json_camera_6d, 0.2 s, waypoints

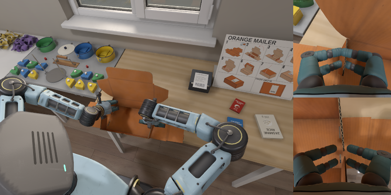R 36 129 872, 13 37 92, 97 15 -20, 19, tips 18 -18 108, 19 17 108, -19 17 108, -19 -17 108. L -195 35 936, 26 -22 94, 96 -8 -28, 0, tips 19 4 103, 19 -5 105, -19 -6 109, -19 7 111. Base. Camera 821, -7 -58 -81
{"right": {"position": [0.036, 0.129, 0.872], "rotation": [0.210, -0.918, 0.337, 0.969, 0.149, -0.196], "gripper": 0.019, "thumb": [0.018, -0.018, 0.108], "index": [0.019, 0.017, 0.108], "middle": [-0.019, 0.017, 0.108], "ring": [-0.019, -0.017, 0.108]}, "left": {"position": [-0.195, 0.035, 0.936], "rotation": [-0.133, -0.973, -0.188, 0.956, -0.077, -0.282], "gripper": 0.000, "thumb": [0.019, 0.004, 0.103], "index": [0.019, -0.005, 0.105], "middle": [-0.019, -0.006, 0.109], "ring": [-0.019, 0.007, 0.111]}, "base": [0.000, 0.000, 0.000]}

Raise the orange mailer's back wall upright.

{"right": {"position": [0.036, 0.129, 0.874], "rotation": [0.210, -0.918, 0.336, 0.969, 0.150, -0.196], "gripper": 0.012, "thumb": [0.018, -0.014, 0.107], "index": [0.019, 0.013, 0.106], "middle": [-0.019, 0.013, 0.106], "ring": [-0.019, -0.013, 0.106]}, "left": {"position": [-0.195, 0.040, 0.941], "rotation": [-0.123, -0.978, -0.169, 0.959, -0.073, -0.274], "gripper": 0.000, "thumb": [0.019, -0.004, 0.099], "index": [0.019, 0.009, 0.094], "middle": [-0.019, 0.009, 0.093], "ring": [-0.019, -0.010, 0.092]}, "base": [0.000, 0.000, 0.000]}
